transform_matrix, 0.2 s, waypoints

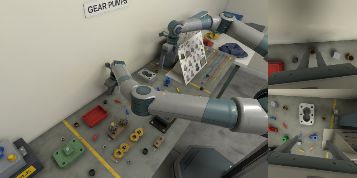R 657 -17 171, 0 0 -100, 0 -100 0, 128. L 824 364 23, 31 5 -95, 19 -98 1, 26. Base. Camera 182 788 777, 51 -52 -69, -69 -73 4
right matrix: 1.000 0.000 -0.003 0.657 0.000 -1.000 -0.002 -0.017 -0.003 0.002 -1.000 0.171; gripper: 0.128
left matrix: 0.933 0.188 0.306 0.824 0.180 -0.982 0.054 0.364 0.311 0.005 -0.950 0.023; gripper: 0.026
base: 0.000 0.000 0.000

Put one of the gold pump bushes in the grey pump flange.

right matrix: 1.000 0.000 -0.002 0.657 0.000 -1.000 -0.002 -0.017 -0.002 0.002 -1.000 0.171
left matrix: 0.933 0.188 0.307 0.824 0.180 -0.982 0.054 0.364 0.311 0.005 -0.950 0.028; gripper: 0.016
